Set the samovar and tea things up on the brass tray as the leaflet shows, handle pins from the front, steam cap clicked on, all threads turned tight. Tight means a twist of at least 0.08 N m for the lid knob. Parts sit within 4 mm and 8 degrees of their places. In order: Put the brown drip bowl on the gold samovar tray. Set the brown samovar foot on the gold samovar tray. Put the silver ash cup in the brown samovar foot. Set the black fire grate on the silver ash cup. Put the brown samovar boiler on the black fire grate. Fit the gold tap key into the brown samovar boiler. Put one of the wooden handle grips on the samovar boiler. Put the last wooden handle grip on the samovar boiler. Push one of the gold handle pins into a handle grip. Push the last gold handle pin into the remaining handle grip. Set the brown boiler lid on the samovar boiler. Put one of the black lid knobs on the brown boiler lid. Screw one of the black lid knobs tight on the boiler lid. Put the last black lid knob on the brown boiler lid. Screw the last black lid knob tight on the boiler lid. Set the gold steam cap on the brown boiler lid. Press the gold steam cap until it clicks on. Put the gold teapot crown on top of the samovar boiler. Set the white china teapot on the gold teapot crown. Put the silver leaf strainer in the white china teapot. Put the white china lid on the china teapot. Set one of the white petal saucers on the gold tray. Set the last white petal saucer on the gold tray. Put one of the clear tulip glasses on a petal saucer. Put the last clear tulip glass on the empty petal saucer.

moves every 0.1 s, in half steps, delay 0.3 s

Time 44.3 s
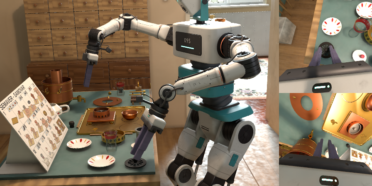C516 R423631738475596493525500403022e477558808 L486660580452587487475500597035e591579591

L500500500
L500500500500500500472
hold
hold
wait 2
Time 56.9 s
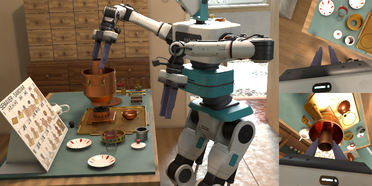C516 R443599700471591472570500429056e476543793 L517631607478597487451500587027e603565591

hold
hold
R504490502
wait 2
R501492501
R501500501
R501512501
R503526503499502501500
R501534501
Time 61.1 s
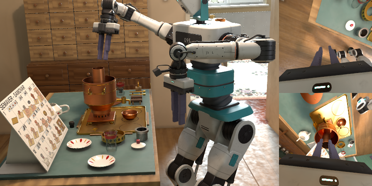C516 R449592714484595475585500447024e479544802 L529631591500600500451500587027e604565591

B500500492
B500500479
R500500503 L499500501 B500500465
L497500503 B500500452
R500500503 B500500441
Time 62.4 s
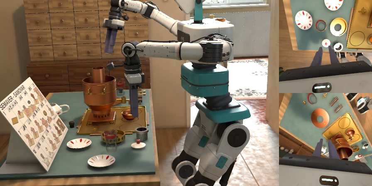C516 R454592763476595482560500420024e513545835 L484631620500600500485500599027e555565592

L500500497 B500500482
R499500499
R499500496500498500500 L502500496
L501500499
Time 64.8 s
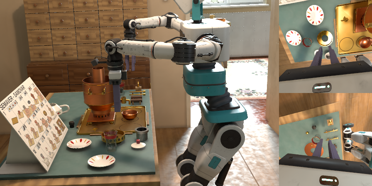C516 R481631812497600492595500468024e545564858 L470631636500600500500500600027e535566598

R531552547507474499500
R518530529504486499500
hold
hold
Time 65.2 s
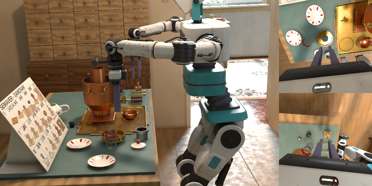C516 R489645824500600498600500493024e554571862 L470631636500600500500500600027e535566598

hold
R499518499500500500500
R499538499500498500500
R500544500
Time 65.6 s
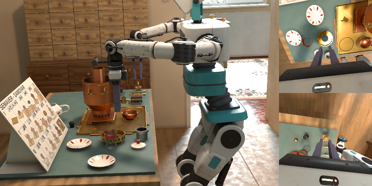C516 R490647827500600500600500497024e557572862 L470631636500600500500500600027e535566598

R500538500500498500500
R499522499
hold
hold
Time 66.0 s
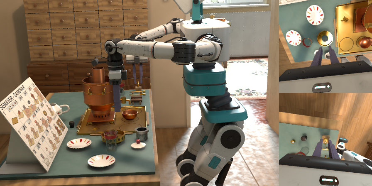C516 R490654827500600500600500498024e555573862 L470631636500600500500500600027e535566598

R500498500500500500476
hold
R500500500
hold
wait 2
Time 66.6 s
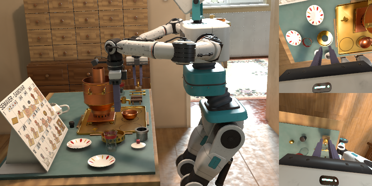C516 R490656827500600500600500499024e555573862 L470631636500600500500500600027e535566598

hold
hold
R500488500
R500476500
R500468500
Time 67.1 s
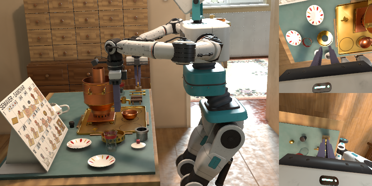C516 R490656827500600500600500499005e555573862 L470631636500600500500500600027e535566598

R500468500
R500470497
R496470490
R487470458e472478493
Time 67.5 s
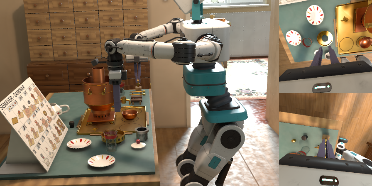C516 R490651827500600500600500499005e556573862 L470631636500600500500500600027e535566598

R477470426e440466481
R474472405e424464472
R478476394e421466466
R481476391e424464460
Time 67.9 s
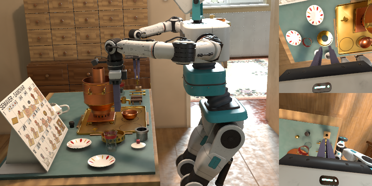C516 R488644820500600500600500499005e553571862 L470631636500600500500500600027e535566598

R482478393
R482478393
R483478391
R485478390
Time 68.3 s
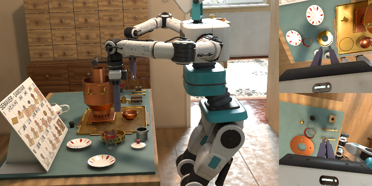C516 R484639798500600500600500499005e536563854 L470631636500600500500500600027e535565598

R485478390e435470424
R486478392
R486476394
R488476393
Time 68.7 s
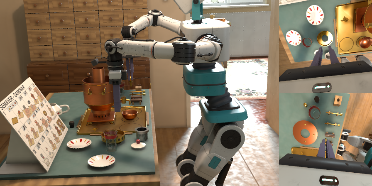C516 R480634774501600500600499499005e519557840 L470631636500600500500500600027e535566598

R488474393
R489472392
R491474390e473482404
R490478393
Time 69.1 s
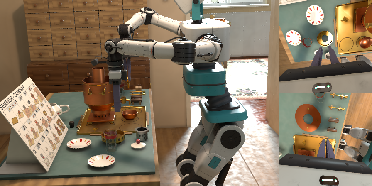C516 R477629751501600500600499499005e507552822 L470631636500600500500500600027e535566598

R489482392
R491490390
R491498390
R493506405
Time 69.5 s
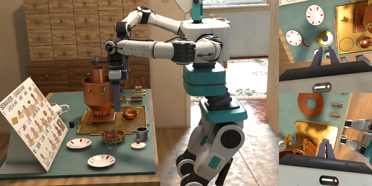C516 R475624727501600500600499499005e500549800 L470631636500600500500500600027e535565598

R493510426
R494508457
hold
hold
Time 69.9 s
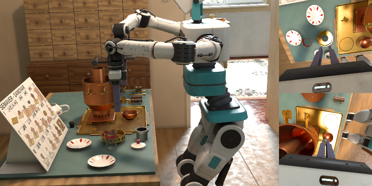C516 R474624705501600501600499499005e499551777 L470631636500600500500500600027e535565598

hold
R500506500500498500500
R500514500
R500518500
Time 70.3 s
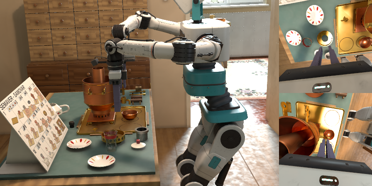C516 R473625701500600500600500499005e499552772 L470631636500600500500500600027e535565598

R500514500
hold
R500502500
hold
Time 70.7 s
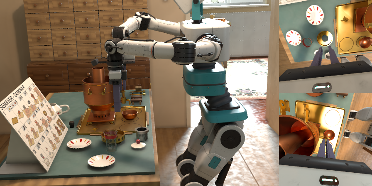C516 R473627701500600500600500500005e499554772 L470631636500600500500500600027e535566598

hold
R500510500
R500522500
R500528500
R500526500501500501514
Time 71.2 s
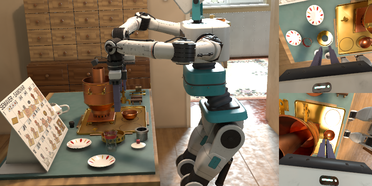C516 R473628701500600500600500500005e499554772 L470631636500600500500500600027e535566598

R500516500
hold
hold
hold
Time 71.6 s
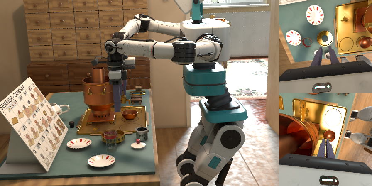C516 R473634701500600500600500500005e498557772 L470631636500600500500500600027e535566598

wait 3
R500472500 L514508531
R500448503500498500500 L528516564500500500505
R506442519500494500500 L539520586
R512452537500488500500 L542522594
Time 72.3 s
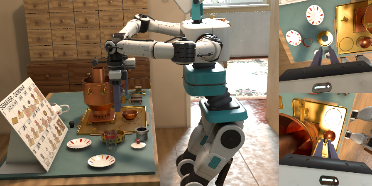C516 R473634701500600500600500500019e498557772 L470631636500600500500500600027e535566598

R515472567501476499500e502472568 L541522597e466492522
R515494591503466500500 L540522599e462492526
R510510604506464500500 L538520600501500501500e454494536
R507516607506464500500 L537520601e448492544
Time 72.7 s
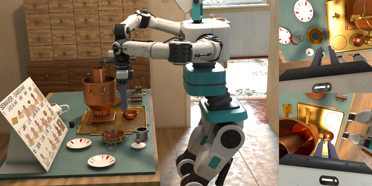C516 R474623705499600500600501504019e499551776 L477635653499600500500500600028e531566600

R504520606506464500500 L534520601501500501500
R503522605506462500500 L531520601
R501518603506462500500 L527516602501500501500
R503514605503464500500 L521514605
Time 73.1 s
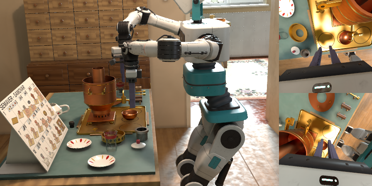C516 R477624726498600502595501530019e500549796 L485640674498600500500500600032e521564608

R503510608501464499500 L515512607501500501500e443496592
R503506608501464499500 L508510608501500501500e449496599
R501498606500464497500 L501510606e458500600
R500490605499464496500 L496510606501500499500
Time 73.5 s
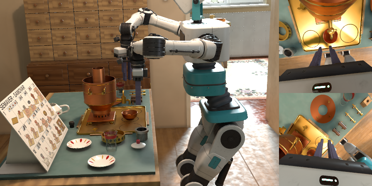C516 R477627749496600504583501556019e505552817 L491644697497600500500500600032e507564624

R497490605499464496500e560512570 L491508607
R493494606499462496500 L488510607500500497500
R486500604499462496500 L487516606
R481508605499464496500 L486522604501500499500
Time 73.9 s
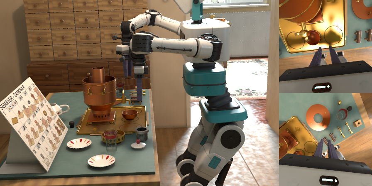C516 R477627773497600502565501576019e516556837 L492646720497600500500500600032e497564647

R477514604500464497500 L487526603e504522601
R475516601501464499500 L489526601503502500500e512522597
R474518588501468501500 L491526589e516522587
R478516568501474501500e515510511 L492522569
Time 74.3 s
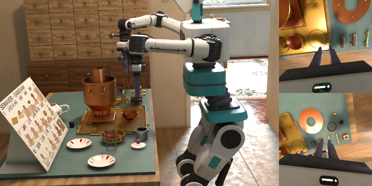C516 R475627796500600500542501591019e528561849 L489649743500600499500501600032e495569670

R487508539501484501500e507500505 L494512538501500501500
L495504512
hold
hold
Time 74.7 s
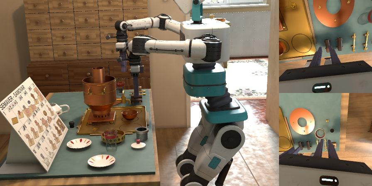C516 R469631815500600499519501598019e534565853 L488655763500600499501501600032e498573690

hold
hold
hold
hold
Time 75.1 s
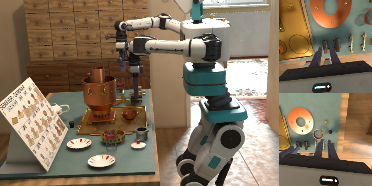C516 R469631816499600500517500599019e535565854 L487655764500600500501500600032e498574691

R499500499
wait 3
L500514500
L500530497
L501536499
L500530500
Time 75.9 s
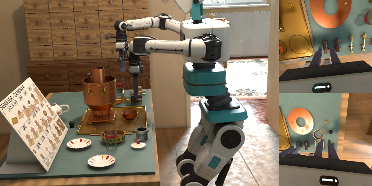C516 R469631816499600500517500599019e534565854 L487655764500600500501500600032e498574691

L500518500
hold
L500500500
L500500500500500500480
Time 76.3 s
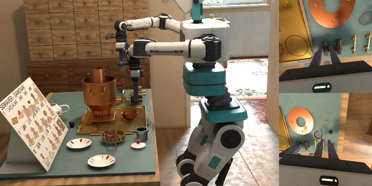C516 R469631816499600500517500599019e534565854 L487662764500600500501500600032e498578692

hold
hold
hold
hold
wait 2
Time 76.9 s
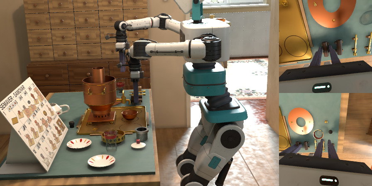C516 R469631816499600500517500599019e534565854 L487663764500600500501500600022e498578692

hold
L499476490
L496450474
L497436449
L500436428
L500436416e488458414
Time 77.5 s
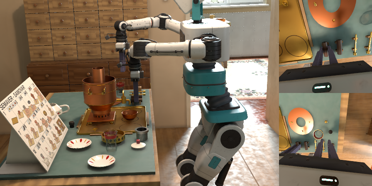C516 R469631816499600500517500599019e534565854 L487661763500600500501500600021e498577691

L503436414e495456413
L506436414e502458415
L505436415e508464415
L501434414e513466416
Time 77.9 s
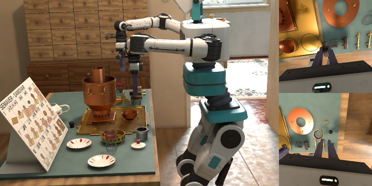C516 R469631816499600500517500599019e534564854 L487647749499600501501499600021e495568675

L496434415e519466419
L488436417e523470423
L480434418e525474429
L473434422e526478439
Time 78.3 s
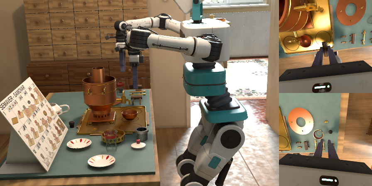C516 R469631816499600500517500599019e534565854 L487633731499600501501499600021e496560656

L467434425e527480446
L459436427e525482456
L449440431e522484464
L440450430
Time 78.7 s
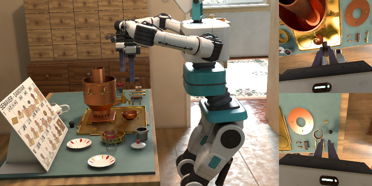C516 R469631816499600500517500599019e534565854 L483618713499600501501499600021e502554640

L432464430
L423484429
L419502433
L418522439e494512503
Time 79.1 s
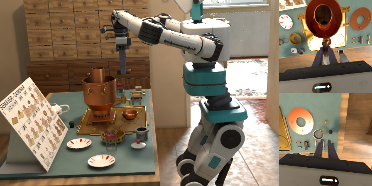C516 R469631816499600500517500599019e534565854 L473606697500600501501499600021e507551631

L421534445
L429538454
L444536467
L468522483
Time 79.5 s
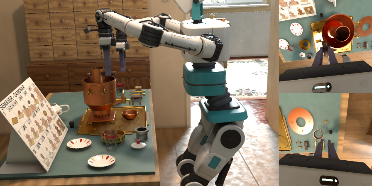C516 R469631816499600500517500599019e534565854 L456605683501600501501499600021e507554630

hold
L499500501
hold
L499502501
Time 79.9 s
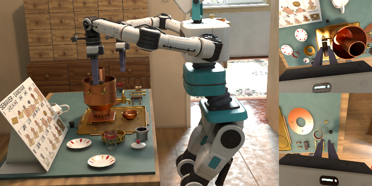C516 R469631816499600500517500599019e534565854 L444612675501600500501500600021e504557632

L500512503500502500500
L500526503
L500536500500502500500
L500540500
